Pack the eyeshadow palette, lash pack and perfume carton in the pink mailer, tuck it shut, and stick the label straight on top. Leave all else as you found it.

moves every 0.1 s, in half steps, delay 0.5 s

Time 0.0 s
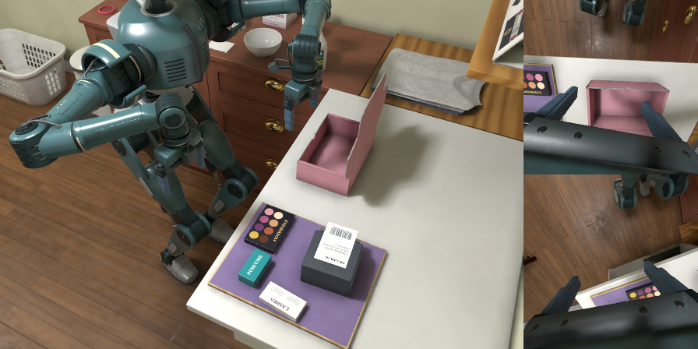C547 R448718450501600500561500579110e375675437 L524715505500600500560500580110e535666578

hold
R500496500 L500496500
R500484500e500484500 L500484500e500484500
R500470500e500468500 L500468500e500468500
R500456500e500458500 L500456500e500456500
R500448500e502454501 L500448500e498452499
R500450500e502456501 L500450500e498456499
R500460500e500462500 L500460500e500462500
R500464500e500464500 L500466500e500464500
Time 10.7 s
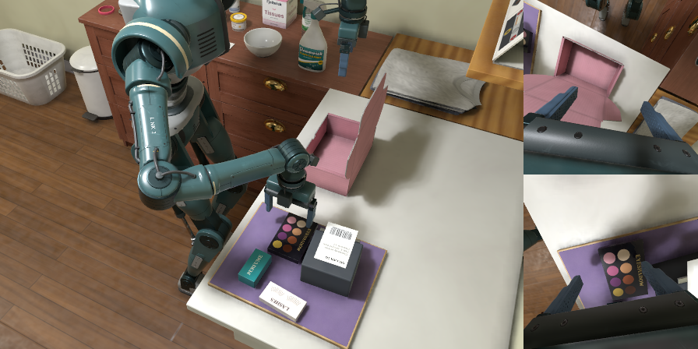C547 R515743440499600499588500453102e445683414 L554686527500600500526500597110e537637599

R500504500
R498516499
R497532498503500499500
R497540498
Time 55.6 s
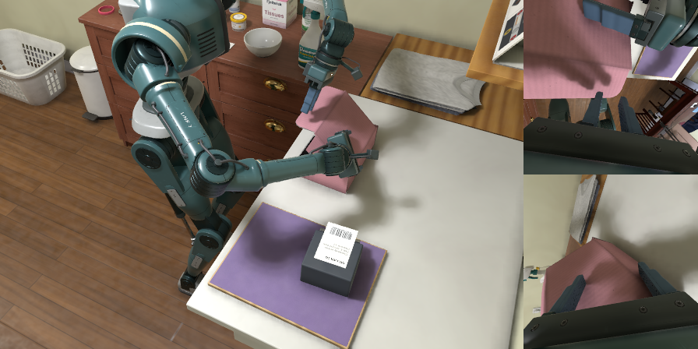C547 R561733491542554573531567433092e470686425 L527708503467590472462460417028e539648592

R497502501498498496500 L506536499484500470500
R497502501498498496500 L509536497482500466500
R498502503498496496500 L512534496482500466500
R498504503498496496500 L515534496482500466500
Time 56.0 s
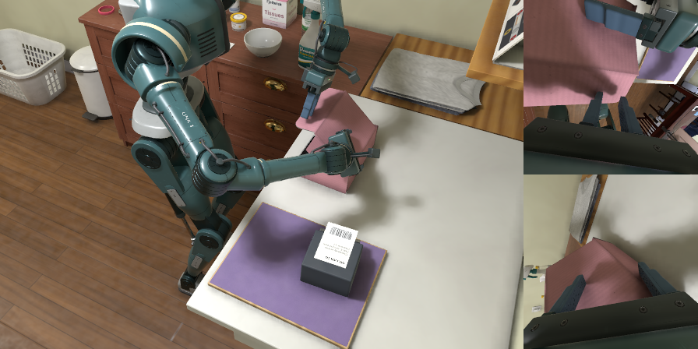C547 R562733492541555573532567433092e470686426 L527714504472591469460459418028e539649595

R497506505496496495500 L516534494483498467500
R497510505496494492500 L514534493486498471500
R496514507496492492500 L508534496489500481500
R494518508494490491500 L502534501494500491500e502536504
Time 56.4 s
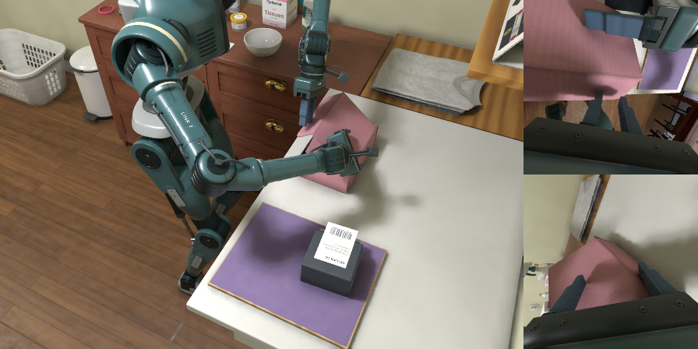C547 R561733493541554573535565432092e470687425 L527721504492590458451460423028e539648598

R494520508492490490500e501504503 L498534503e500528500
R493522507492490490500e499510504 L496530502e499524497
R495518504490490493500 L499520502
R496514502489492498500 L501506503
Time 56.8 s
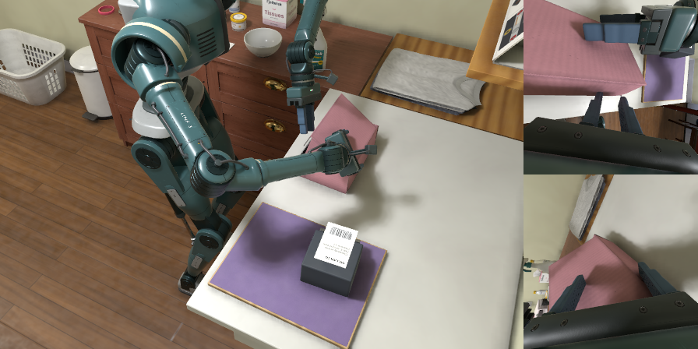C547 R561734493542554573540561432092e470687425 L529728503512584447442463427028e539651598

R497512501488494499500 L492498509
R499510502490496501500 L480492516
L479472527
R500504500e504498501 L489450534e498462535
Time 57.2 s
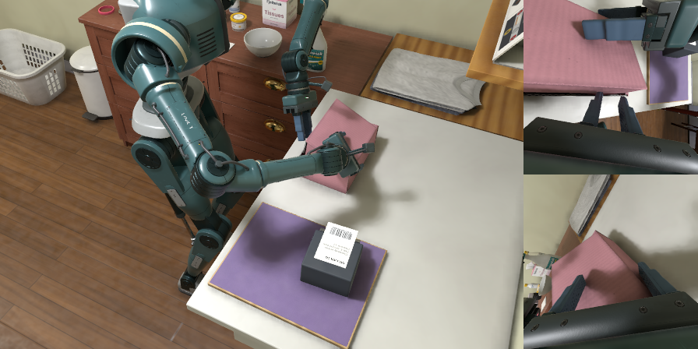C547 R560736494542554573549554432092e470689426 L527735504515582445440463429028e539658598

L501444534e494450537
L506452528e493454532
L504472515
hold
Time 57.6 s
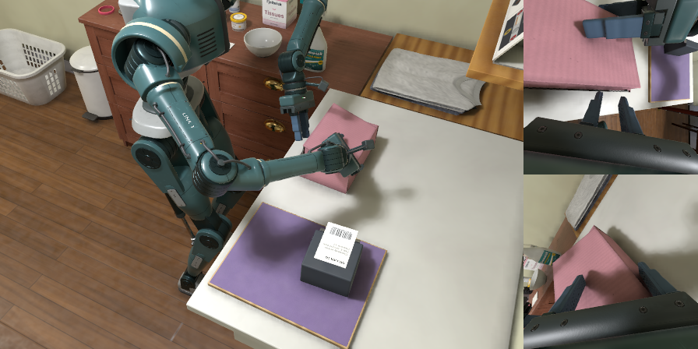C547 R560738495540558571552549430092e471688427 L525735506515582445441463429028e539659600

hold
hold
L500500500
R501506498496498499500 L503500502503500499500
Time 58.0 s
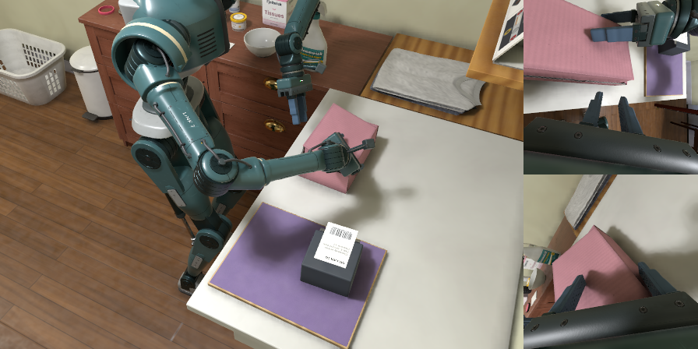C547 R560738495539559571552549430092e471688427 L524724512515582445441463428028e538651608

R500510500484494499500 L519496508512498503500
R500518500472490498500 L535492516523496508500
R499520502469488499500 L546488521529496510500
R499522502472488498500 L549486523534496511500
R499516502481490499500 L549486523535496512500e494460469
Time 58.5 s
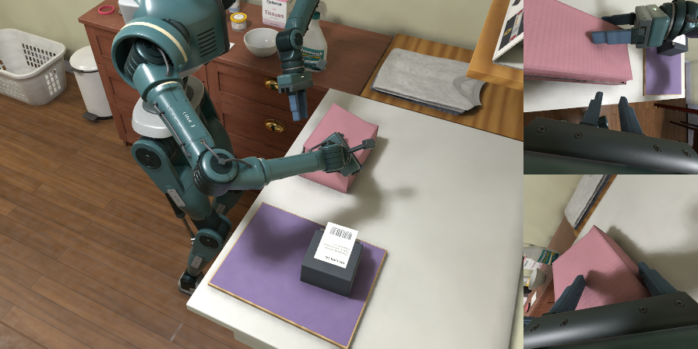C547 R560738495539559571552549430092e471687427 L524723513515582445441463428028e538650608

L548484522535496512500
L547484524534494511500
L547482524534494511500
L543484522531496511500
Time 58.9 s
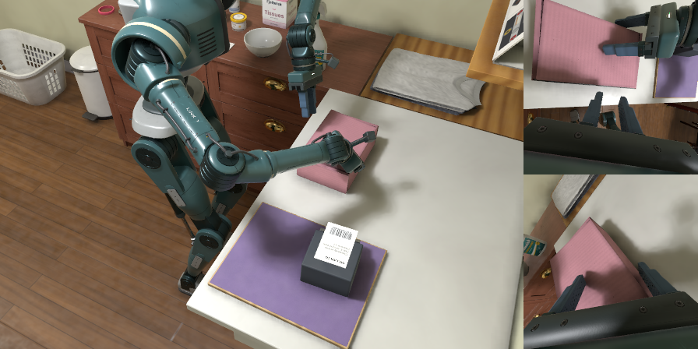C547 R560740495535570562558536427092e475684427 L532721516512591460444473422028e537642606

L535486516525498509500
L521494512514498504500
hold
L502500501
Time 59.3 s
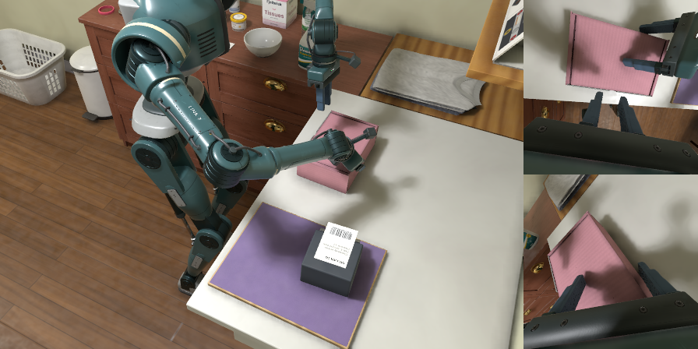C547 R560741495534573560560533427092e477682428 L542718521505599485449490415028e536636600

L500500500500500500500
hold
Re508480498
Re514464497
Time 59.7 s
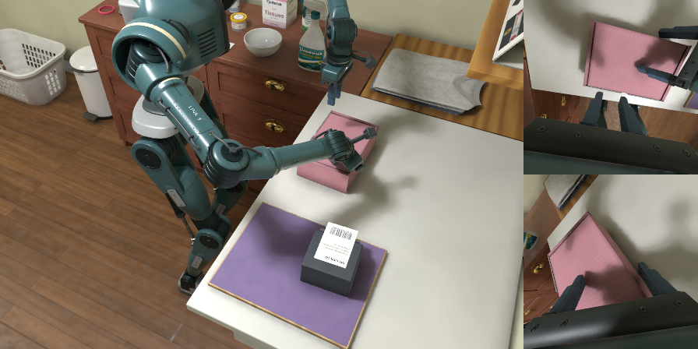C547 R560741495534573560560533427092e477682428 L548716525500600500451500413028e537635594

Re520454499
Re521454502
Re519456503
Re517464507
Re514464507
Re518462509
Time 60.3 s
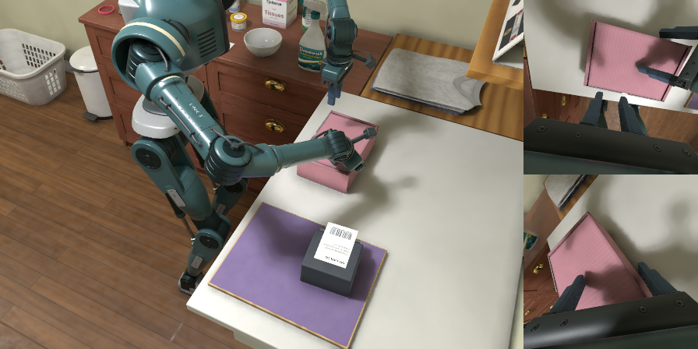C547 R560741495534573560560533427092e478679428 L548716525500600500451500413028e537635594

R498496496 L501502498
R498472484 L503498492
R496442466501504498500 L503496488
R484420448507510497500e452448456 L503498485
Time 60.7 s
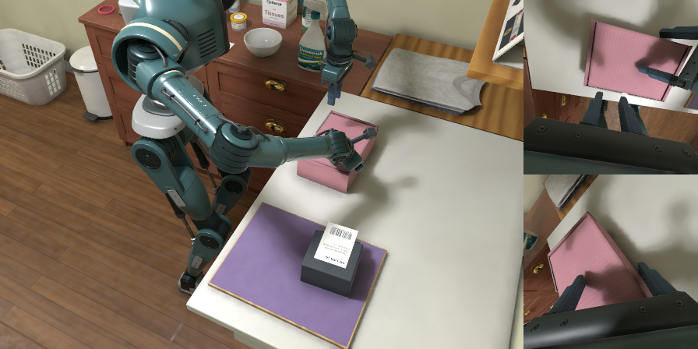C547 R560741495534573560560533427092e482670428 L548716525500600500451500413028e537635594

R476420438514522497500e433458446 L505500482
R477438441525538495500e420482444 L507498478
R481460446535550494500 L508498477
R483470450538556494500 L509496472
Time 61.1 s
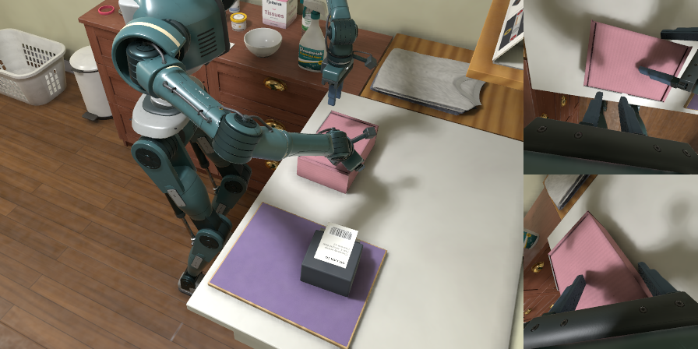C547 R560739494533573560560532427092e483664428 L549716524500600500451500413028e537635593

R484476451538556494500 L510498471
R483478453538556494500 L511498469
R483482450538556494500 L512496467
R481486446539556492500 L512496465
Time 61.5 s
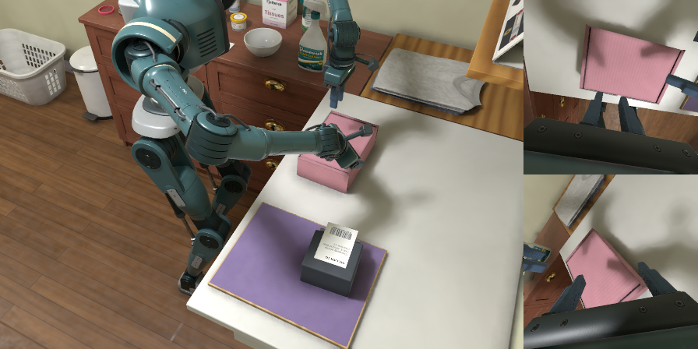C547 R556724482545566560548539421092e470656418 L550715520500600500451500413028e537636590

R480488443539556492500 L512498465
R480494441538556494500 L511498466
R480498441538556494500 L511496469500498500500
R475504440536556493500 L510496471
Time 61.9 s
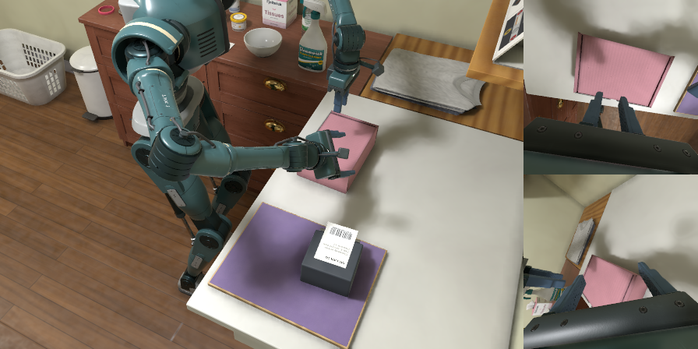C547 R552718472571547552518559422092e454659411 L552715514500600500451500413028e536638584

R472510438536556493500 L509498472
R471516435538558494500 L508498477
R472520433538558494500 L508498481
R470524434536556493500 L506498484
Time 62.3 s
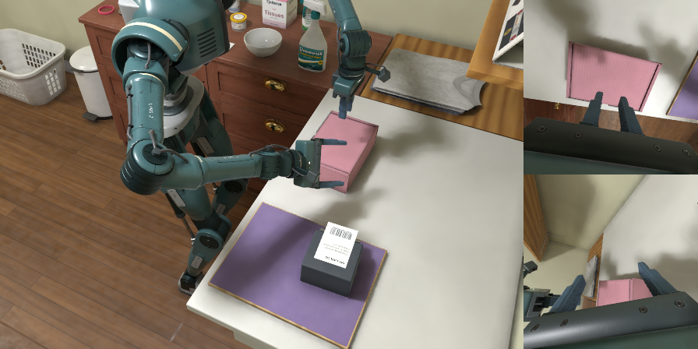C547 R547716460590531529492580440092e440665409 L555714507500600500451500413028e535640576

R469524438533552493500 L504500486
R476518450528542494500 L503500488
R483512467519530496500 L503500492
R491506484 L502500497
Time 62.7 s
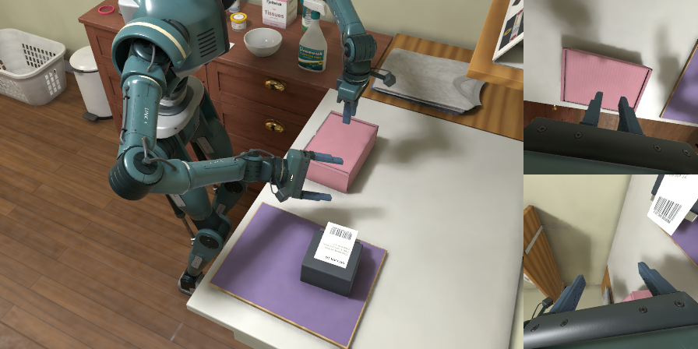C547 R541718445597523492476594476092e435670409 L557713501500600500451500413028e533642569

R498502496
hold
hold
R496524499495502489460
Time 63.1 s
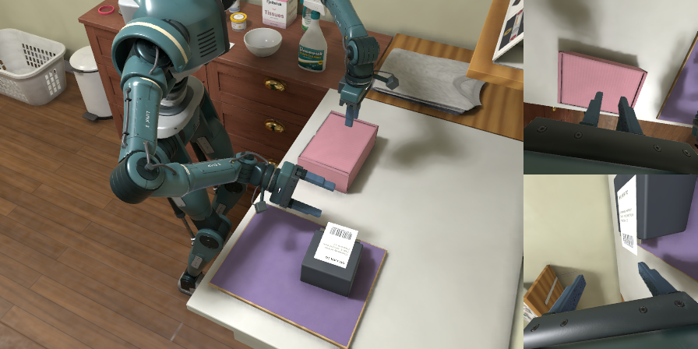C547 R535722434592523467477597504092e435673410 L558713498500600500451500413028e532643567

R490546501491502477460
R492560502488500471460e533554519
R500554500487500472460
R516536494491500482461
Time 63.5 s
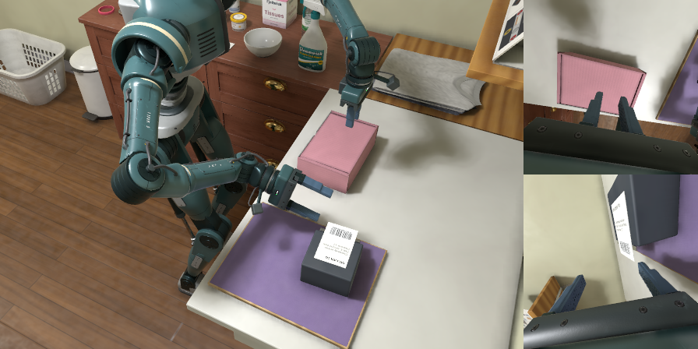C547 R534723432590524462478597509092e435673410 L558713497500600500451500413028e532643566

R531514487 L500500500
R540502483
R537500484
R524500489
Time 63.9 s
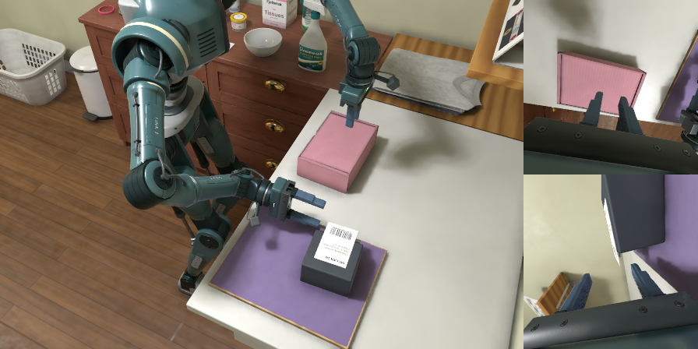C547 R533732432592506461494600503064e439681412 L558713497500600500451500413028e532643566

hold
R500500500500500500500
hold
R500500500500500500470
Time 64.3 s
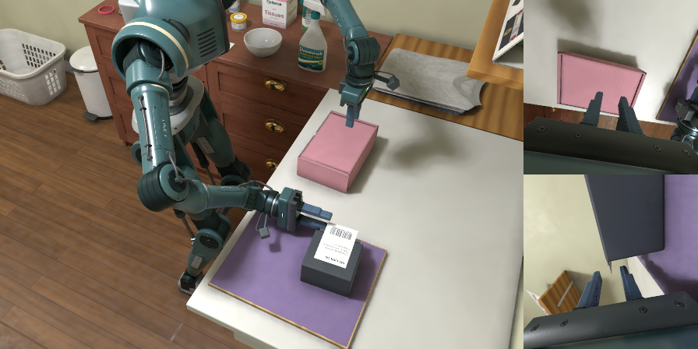C547 R540736429592500460500600500030e445686415 L558713497500600500451500413028e532643566

hold
hold
hold
hold
hold
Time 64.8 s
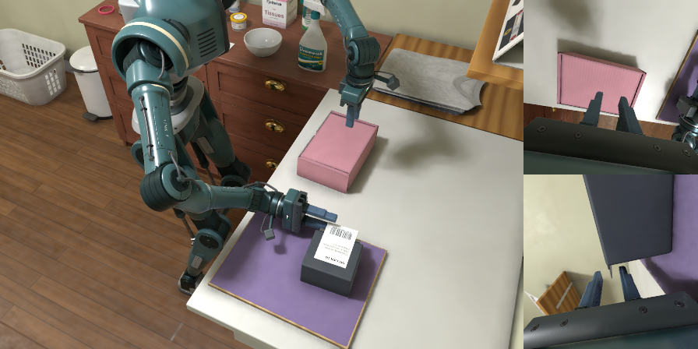C547 R542735428592500460500600500029e446686415 L558713497500600500451500413028e532643566

R498498499
R498488499
R498476496
R497466493
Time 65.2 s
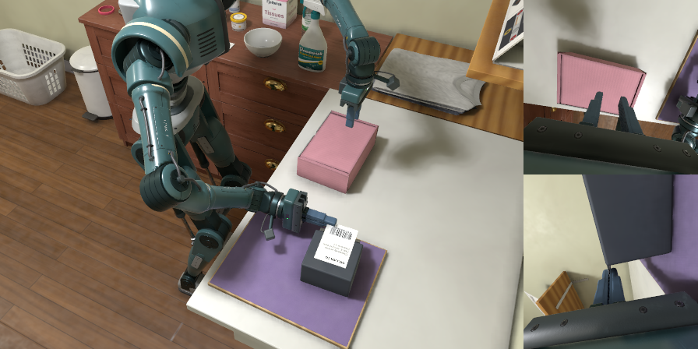C547 R542736428592500460500600500000e446686415 L558713497500600500451500413028e532643566

R497462493
R496446492
R494432491501498498500e475460483
R497426508504488501500e469450482
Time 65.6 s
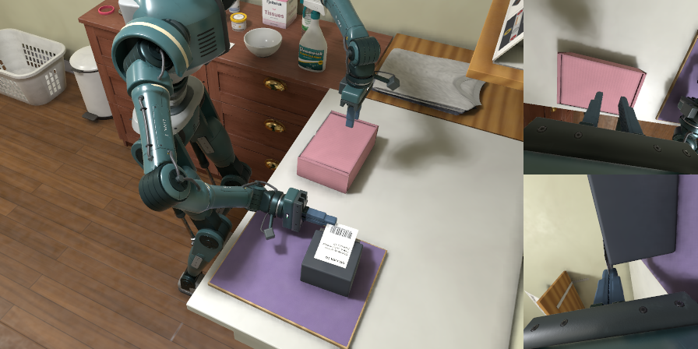C547 R542734428592500461500600500000e445686415 L558713497500600500451500413028e532643566

R502434533506476502500
R506458559508464503500
R509482580512454503500
R510496589512450503500
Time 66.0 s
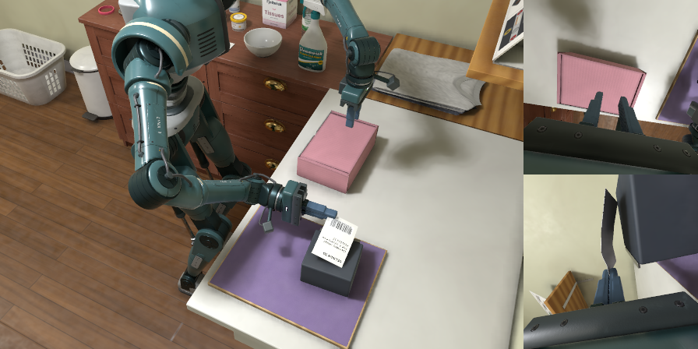C547 R541724426592500461500600500000e441681413 L558713497500600500451500413028e532643566

R508500592512450503500
R507502591512452503500
R505502593512450503500
R505502593511450505500e523500501
